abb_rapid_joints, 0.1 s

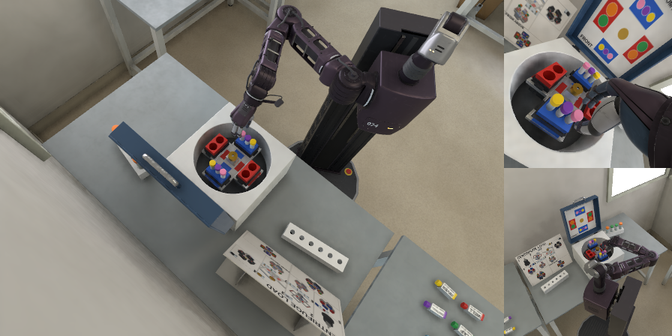R joints 90 139 -88 137 73 -58 32, 208 -463 986, 1 1 -100, 87 -49 0, 34, tips 13 16 105, 20 62 105, 5 63 106, -9 34 51, -18 34 46. Torso joints 645. Base. Camera 747 -423 1932, -39 2 -92, -18 98 10
MoveAbsJ [89.9,138.6,-88.0,136.6,72.9,-58.4,32.5], vmax, fine, tool0;
g_MoveTo 33.9;
Set_thumb [12.8,15.9,104.9];
Set_index [20.0,61.9,105.4];
Set_middle [5.1,62.8,105.9];
Set_ring [-8.6,33.5,51.1];
Set_little [-18.3,33.6,46.2];
Set_torso [645.3];
Set_base [0.0,0.0,0.0];

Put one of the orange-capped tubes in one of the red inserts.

MoveAbsJ [89.2,138.2,-81.8,136.2,78.0,-61.9,31.4], vmax, fine, tool0;
g_MoveTo 33.3;
Set_thumb [12.7,16.4,104.9];
Set_index [19.9,62.6,105.4];
Set_middle [5.0,62.0,106.0];
Set_ring [-8.6,33.5,53.1];
Set_little [-18.4,34.1,48.3];
Set_torso [646.4];
Set_base [-0.1,0.0,0.0];
